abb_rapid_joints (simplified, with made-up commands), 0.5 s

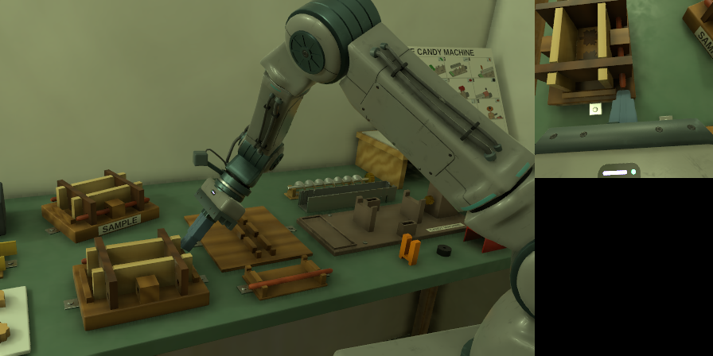R joints -45 51 -32 98 -99 -61 -132, 542 336 908, -7 62 -78, 99 12 0, 0. Torso joints 556. Base. Camera -288 500 1377, 87 -33 -36, -32 -94 8
MoveAbsJ [-44.6,50.9,-32.4,98.0,-98.8,-61.5,-131.6], v10, fine, tool0;
g_MoveTo 0.0;
Set_torso [555.8];
Set_base [0.0,0.0,0.0];

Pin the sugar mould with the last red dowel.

MoveAbsJ [-39.6,44.3,-35.7,111.3,-99.9,-66.6,-144.7], v200, fine, tool0;
g_MoveTo 34.0;
Set_base [-0.1,0.0,0.0];
